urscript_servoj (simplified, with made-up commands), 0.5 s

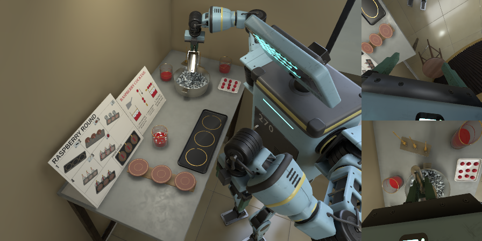R joints 83 130 -80 98 -91 85 92, 59 -751 1081, -12 -18 -98, -84 55 0, 15. L joints 115 35 -70 95 104 -116 65, 440 180 1248, 0 0 -100, 1 100 0, 110. Torso joints 499. Base. Camera 748 464 1970, -30 -61 -74, -90 44 1
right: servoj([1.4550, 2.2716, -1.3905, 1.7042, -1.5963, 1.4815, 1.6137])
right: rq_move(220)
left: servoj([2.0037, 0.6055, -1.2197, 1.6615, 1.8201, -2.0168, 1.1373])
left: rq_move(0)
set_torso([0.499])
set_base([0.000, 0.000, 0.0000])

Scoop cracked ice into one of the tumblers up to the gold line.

right: servoj([1.4548, 2.2715, -1.3893, 1.7036, -1.5950, 1.4833, 1.6128])
right: rq_move(255)
set_base([0.000, 0.000, -0.0001])
